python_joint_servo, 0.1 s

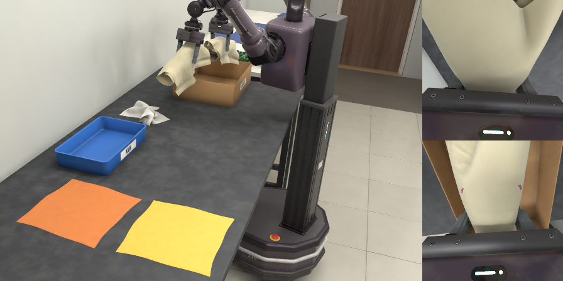R joints 139 17 -116 104 -70 42 71, 438 -49 222, 0 0 -100, 98 21 0, 64. L joints 158 35 -138 118 -84 38 65, 406 273 244, 0 26 -97, -99 -13 -3, 67. Torso joints 635. Base. Camera -720 1860 845, 47 -76 -45, -83 -55 6
right.servo_j([2.420, 0.305, -2.030, 1.814, -1.214, 0.730, 1.245])
right.gripper.move(0.064)
left.servo_j([2.758, 0.614, -2.413, 2.053, -1.468, 0.661, 1.128])
left.gripper.move(0.067)
torso.move(0.635)
base.move(0.000, 0.000, 0.000)

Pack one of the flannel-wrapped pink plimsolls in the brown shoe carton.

right.servo_j([2.421, 0.304, -2.029, 1.814, -1.216, 0.731, 1.246])
right.gripper.move(0.055)
left.servo_j([2.759, 0.614, -2.412, 2.053, -1.470, 0.661, 1.127])
left.gripper.move(0.057)
base.move(0.003, -0.005, -0.002)
